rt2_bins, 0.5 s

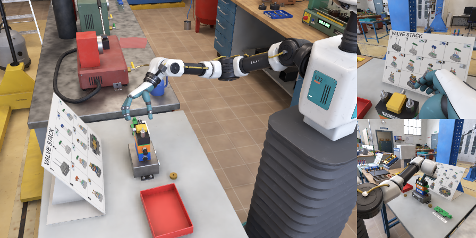R 537 -411 1024, 20 58 -79, 97 -21 10, 71, tips 15 5 127, 21 90 125, 4 92 125, -13 93 122, -28 95 107. Base. Camera 906 539 1725, -41 -71 -58, -88 48 2

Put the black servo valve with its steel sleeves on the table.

0 134 146 103 128 128 128 109 128 130 128 128 126 128 128 125 128 128 128 128 128 127 129 128 128 128
